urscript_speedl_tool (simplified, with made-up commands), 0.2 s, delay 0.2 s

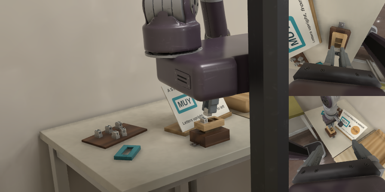R 417 262 1470, -72 68 11, -9 -24 97, 94. L 169 469 1449, -15 99 -1, 52 7 -85, 19. Base. Camera 578, -2 27 96, 100 8 0

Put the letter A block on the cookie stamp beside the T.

right: speedl(in_tool([0.000, 0.000, 0.000, 0.00, 0.00, 0.00]), a=5)
right: rq_move(0)
left: speedl(in_tool([0.012, -0.001, 0.003, -0.02, 0.04, -0.01]), a=5)
left: rq_move(255)
set_base([0.000, 0.000, 0.00])
